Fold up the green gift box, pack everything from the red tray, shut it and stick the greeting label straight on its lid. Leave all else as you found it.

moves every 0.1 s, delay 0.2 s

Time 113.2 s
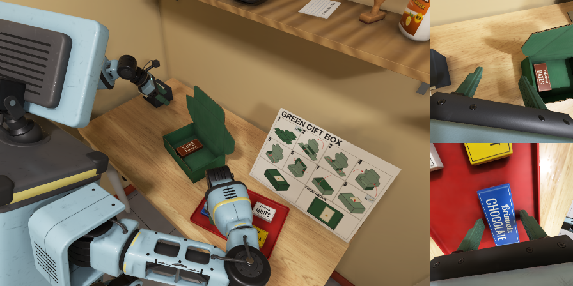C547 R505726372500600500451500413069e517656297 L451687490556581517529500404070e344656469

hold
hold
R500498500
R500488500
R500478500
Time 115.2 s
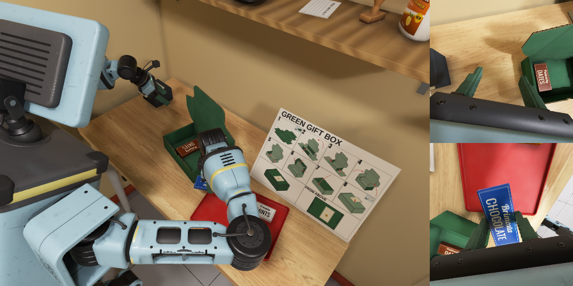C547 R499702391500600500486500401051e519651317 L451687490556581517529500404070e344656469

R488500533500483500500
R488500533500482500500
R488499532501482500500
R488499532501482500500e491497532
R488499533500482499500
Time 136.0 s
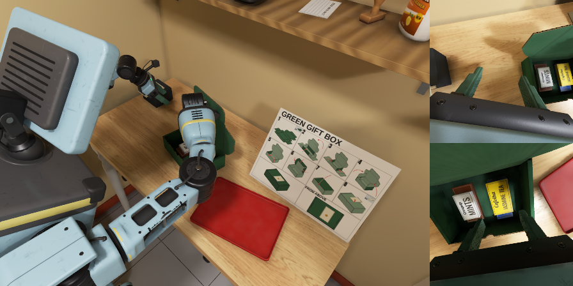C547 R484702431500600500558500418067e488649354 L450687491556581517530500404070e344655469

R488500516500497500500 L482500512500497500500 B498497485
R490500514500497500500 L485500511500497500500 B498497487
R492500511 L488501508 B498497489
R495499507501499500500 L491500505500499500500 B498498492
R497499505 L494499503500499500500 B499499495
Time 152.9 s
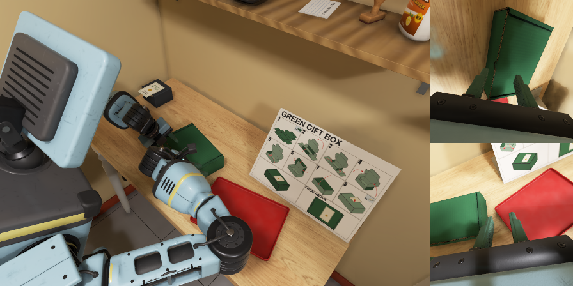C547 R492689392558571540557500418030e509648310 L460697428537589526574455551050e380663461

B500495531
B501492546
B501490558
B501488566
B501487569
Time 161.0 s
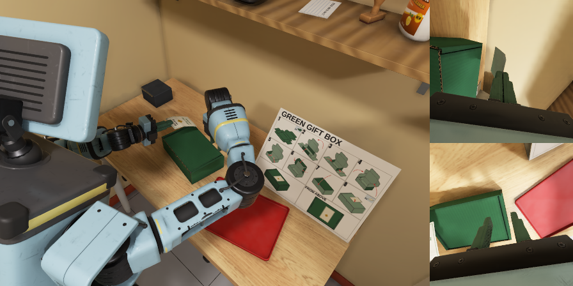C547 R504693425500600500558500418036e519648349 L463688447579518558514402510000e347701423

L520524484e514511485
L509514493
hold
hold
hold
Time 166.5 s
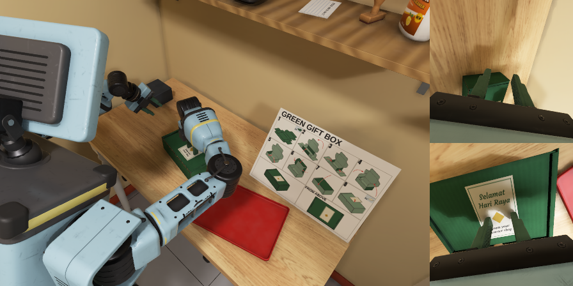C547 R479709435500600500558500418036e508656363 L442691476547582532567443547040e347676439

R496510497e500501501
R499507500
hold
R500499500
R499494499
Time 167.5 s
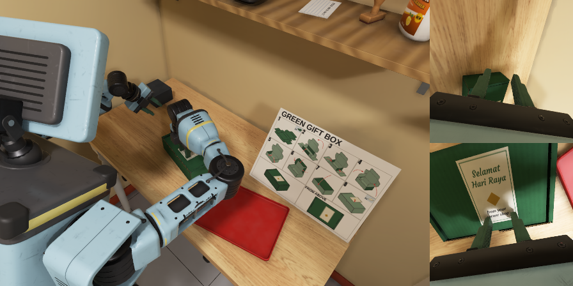C547 R472710429500600500558500418036e509657362 L442690475548582533567442547040e347677439

hold
hold
R500504500
hold
hold
L501501501
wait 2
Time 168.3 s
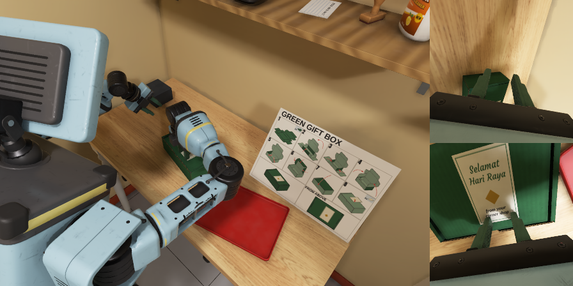C547 R471711429500600500558500418036e508657362 L442691476547582533567442547040e347677439

hold
R501484499
R503465495
R509460484
R515470471e522485477
R520480463e525489470
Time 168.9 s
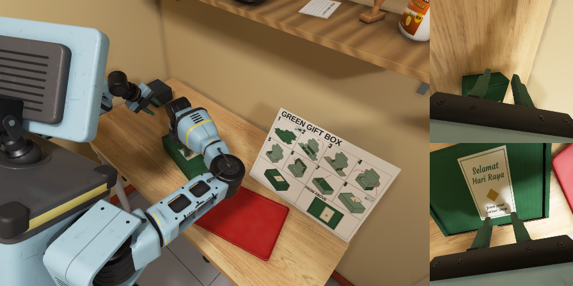C547 R472702428500600500558500418036e511653360 L442691476548582533567442547040e347677439

R523486459e526493464
R523489458
R523489458
R523488458
R523489458
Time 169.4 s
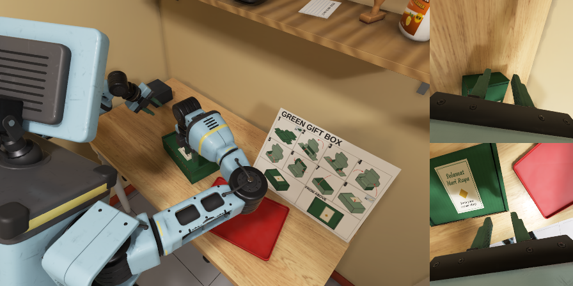C547 R483692407500600501558501418036e525649340 L442691476548582532567442547040e347677439

R523489458
R521490461
R513493476
hold
hold
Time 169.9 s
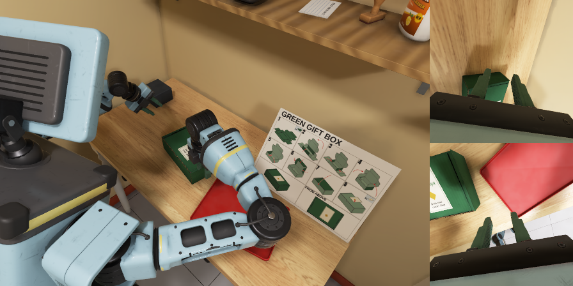C547 R495686385500600501557501418036e531647319 L442691476548582533567442547040e347677439

hold
hold
hold
hold
hold
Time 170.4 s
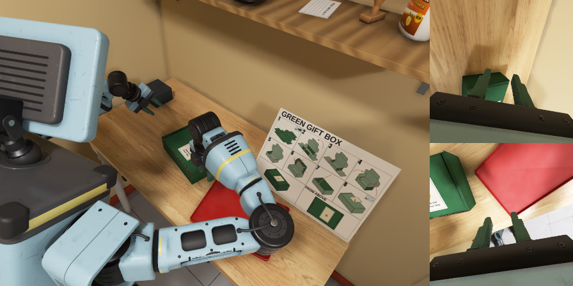C547 R495686385500600500558500418036e531647319 L442691476547582533567442547040e347677439

hold
hold
hold
hold
hold
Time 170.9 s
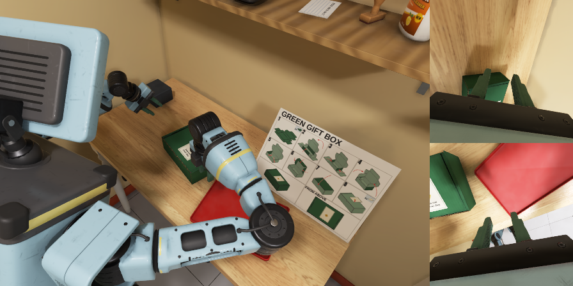C547 R495686385500600500558500418036e531647319 L442691476547582533567442547040e347677439

hold
hold
hold
hold
hold
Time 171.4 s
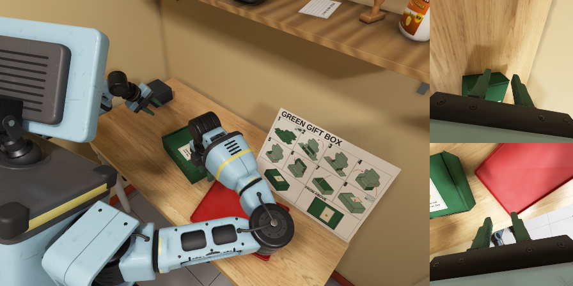C547 R495686385500600500558500418036e531647319 L442691476547582533567442547040e347677439

done
